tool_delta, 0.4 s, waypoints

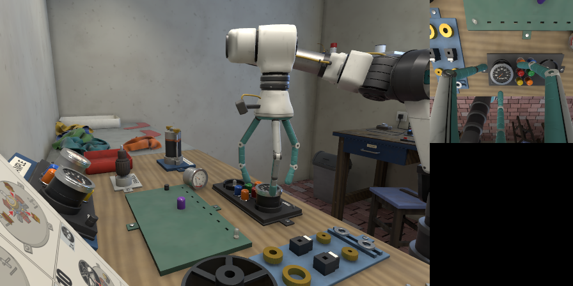R 123 201 550, 0 100 0, 4 0 100, 86, tips 0 -45 201, 45 24 202, -47 24 202. Camera 1126, 0 20 98, 100 -1 0

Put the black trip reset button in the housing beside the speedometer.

R500501496500500500477t500506499i488495498m514495497
